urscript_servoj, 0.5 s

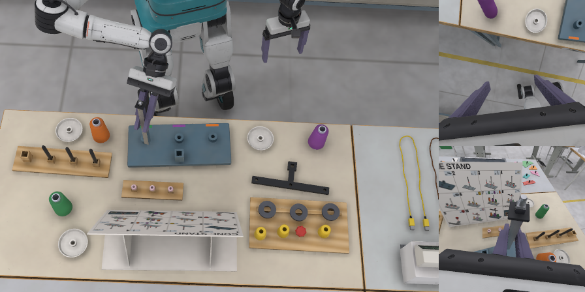R joints 116 42 -111 115 -117 92 -73, 547 -280 266, 57 -42 -71, -59 -81 1, 15. L joints 104 62 -96 128 -85 89 -114, 373 240 188, 8 0 -100, 0 -100 0, 116. Torso joints 355. Base. Camera 1273 -324 1677, -39 16 -91, 30 95 4
servoj([2.0276, 0.7410, -1.9455, 2.0090, -2.0433, 1.6111, -1.2750]) # right
rq_move(224) # right
servoj([1.8180, 1.0755, -1.6775, 2.2268, -1.4875, 1.5557, -1.9904]) # left
rq_move(24) # left
set_torso([0.355])
set_base([0.000, 0.000, 0.0000])

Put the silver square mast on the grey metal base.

servoj([1.9527, 0.6191, -1.9544, 1.9518, -2.1390, 1.3635, -1.4208]) # right
rq_move(239) # right
servoj([1.8190, 1.0759, -1.6764, 2.2270, -1.4857, 1.5562, -1.9905]) # left
